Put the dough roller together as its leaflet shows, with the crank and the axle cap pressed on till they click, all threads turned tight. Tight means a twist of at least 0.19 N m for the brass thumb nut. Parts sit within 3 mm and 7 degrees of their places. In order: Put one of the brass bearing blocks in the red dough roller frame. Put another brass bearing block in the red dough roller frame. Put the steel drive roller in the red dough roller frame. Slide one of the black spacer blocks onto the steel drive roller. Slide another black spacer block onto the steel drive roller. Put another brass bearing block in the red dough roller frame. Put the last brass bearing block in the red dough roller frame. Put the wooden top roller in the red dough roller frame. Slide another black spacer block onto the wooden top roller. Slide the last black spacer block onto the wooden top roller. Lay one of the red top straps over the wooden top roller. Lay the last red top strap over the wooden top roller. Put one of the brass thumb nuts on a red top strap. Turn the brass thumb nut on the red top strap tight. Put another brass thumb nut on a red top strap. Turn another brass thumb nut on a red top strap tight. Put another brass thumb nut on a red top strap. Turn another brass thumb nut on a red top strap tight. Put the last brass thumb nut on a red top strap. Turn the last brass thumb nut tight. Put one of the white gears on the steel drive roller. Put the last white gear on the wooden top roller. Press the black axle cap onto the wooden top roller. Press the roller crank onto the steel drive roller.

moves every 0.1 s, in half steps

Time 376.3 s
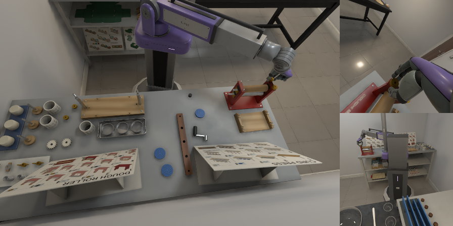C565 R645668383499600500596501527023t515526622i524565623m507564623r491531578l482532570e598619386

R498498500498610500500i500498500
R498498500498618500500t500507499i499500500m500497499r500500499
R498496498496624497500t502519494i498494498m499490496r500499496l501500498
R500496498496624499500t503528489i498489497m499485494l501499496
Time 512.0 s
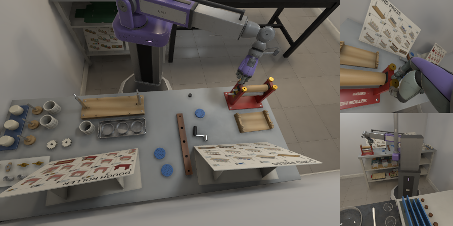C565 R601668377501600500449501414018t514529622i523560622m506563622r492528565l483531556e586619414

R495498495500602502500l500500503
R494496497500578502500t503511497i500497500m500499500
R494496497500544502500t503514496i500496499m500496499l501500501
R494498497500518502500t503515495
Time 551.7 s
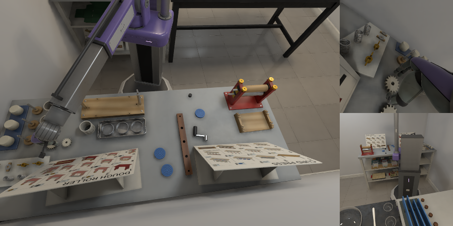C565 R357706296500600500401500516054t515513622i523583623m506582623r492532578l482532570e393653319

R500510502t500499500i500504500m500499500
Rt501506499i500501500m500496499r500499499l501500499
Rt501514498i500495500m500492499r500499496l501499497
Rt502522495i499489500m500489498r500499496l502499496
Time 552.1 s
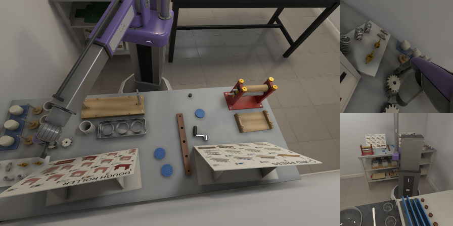C565 R357708296500600500401500516046t515520621i523582623m506578622r492531577l482532569e393654319

Ri499490499r500499496l502499496
R500498502t499487502i501503500m500507501r499501503l500501502
Rt499484502i501505499m500508501r499501503l499502504
Rt499496501i500494500m500499500l499501504
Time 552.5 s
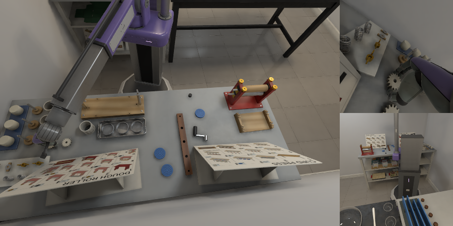C565 R357708296500600500401500516048t515517622i524580623m506580623r491531577l482532568e393654319

Rt500510498i499488499m500491499r500499497l501500499
Rt501520496i499485499m500487498r500499496l502499496
Rm500491498r500499496
Ri499490498m500494498r500499496l502500496
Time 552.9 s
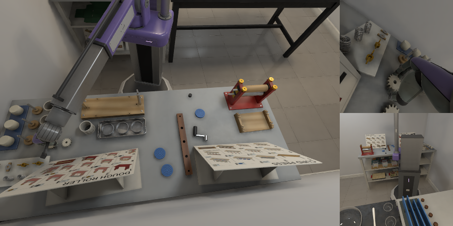C565 R357709296500600500401500516036t515522621i523572623m506573622r491531574l483531566e393654319

Rt502515496i499488498m500492498r500499496l501500496
Rt502516496r500499496l501499496
Rr500499496l500499496
Rr500499496l500500496
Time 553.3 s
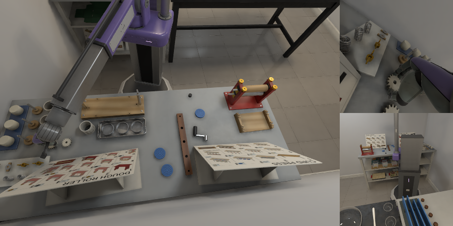C565 R357709296500600500401500516035t515522621i524571623m507572622r491529570l483530560e393654319

Rr500499496
Rr500500496
R500496502r500500496l501500499
R500480502
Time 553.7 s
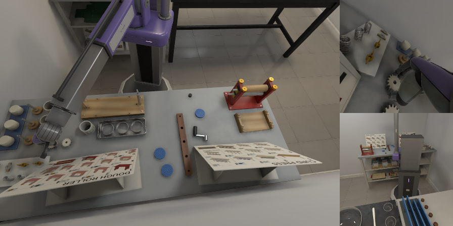C565 R357708296500600500401500516035t515521621i524571623m507572622r492529566l483531557e393654319

R502458502500498500500
R508434499500496498500
R521418497499496496500
R551420493497488490500
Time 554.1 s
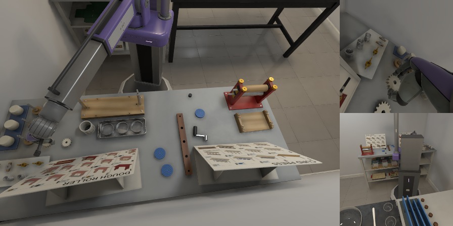C565 R360694295502600499401503513035t515521621i524571623m507572622r492529565l483531556e395643319

R584428491496480483500
R614454489495472479500
R631482490493470475500
R636506494494468473500
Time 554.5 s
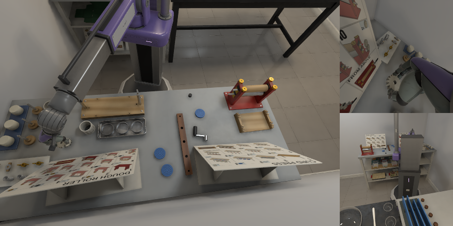C565 R381687293515599497401515496035t515521621i524571623m507572622r492529565l483531556e407632323

R635516498491468475500
R637522503491468475500
R636524506491470475500
R634524510492470473500
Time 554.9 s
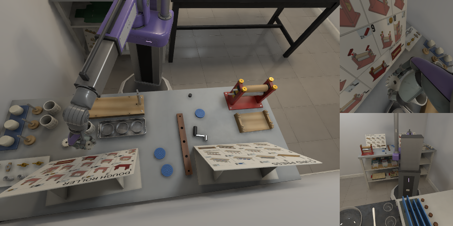C565 R414692292535594497410532470035t515521621i524571623m507572622r492529565l483531556e423634330

R633520516492472473500
R634514520489472474500t503517496r500500497
R636512525489472474500
R635510531489472474500
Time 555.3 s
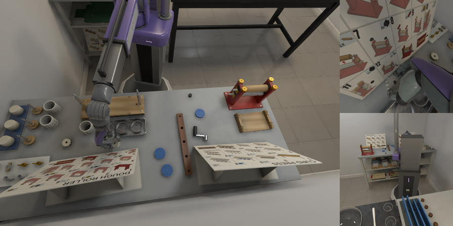C565 R443695296551586500425544451035t516521622i524571623m507572622r492528564l483531556e437638337

R637506535488472472500
R632500540488474472500
R631498544488474472500
R629494548488476472500
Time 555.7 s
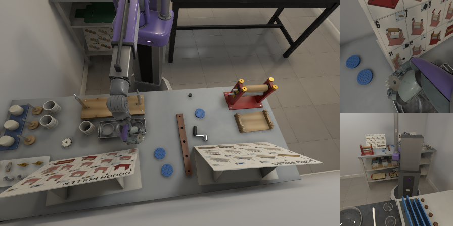C565 R471695304565576504445551434035t516521622i524571623m507572622r492528564l483531556e450641347

R628490552488476472500
R628486554486476470500
R626484555486478470500
R621482557486480470500
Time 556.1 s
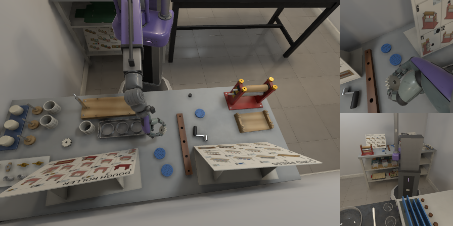C565 R498692314578563508466552422035t516521622i524571623m507571622r492528564l483531556e462644358

R623478559486480468500
R623474559486482466500
R621470559486484466500
R621468563486484466500
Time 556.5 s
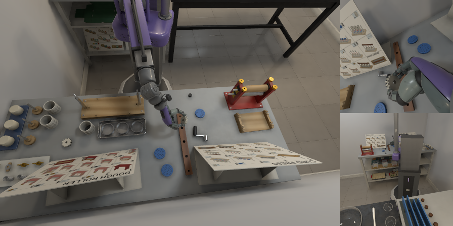C565 R525685326588545513488549413035t516521622i524571623m507571622r492528564l483531556e475647368

R617468562486486466500
R614466566487490464500
R613464572489494462500
R608464579491498462500
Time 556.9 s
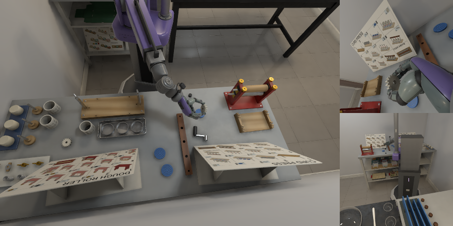C565 R550678340596524516505541409035t516521622i524571623m507571622r492528564l483531556e488651379

R605470587493500463500
R594490596499502464500
R581516600502504468500
R557554584503506478500
